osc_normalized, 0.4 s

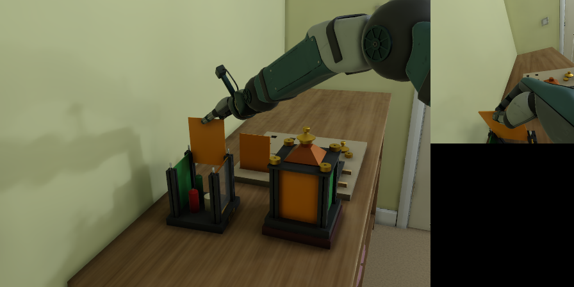R 429 -769 1025, 78 -34 -52, -46 -88 -11, 0, tips 15 37 124, 17 50 125, 6 45 62. Base. Camera 421 182 1353, -1 -92 -38, -100 3 -6

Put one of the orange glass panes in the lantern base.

[0.005, -0.006, -0.371, 0.114, 0.250, 0.124, 1.00, 0.000, 0.000, 0.000, 0.000, 0.000, 0.000, 0.000, 0.000, 0.000, 0.000, 0.000, 0.000]
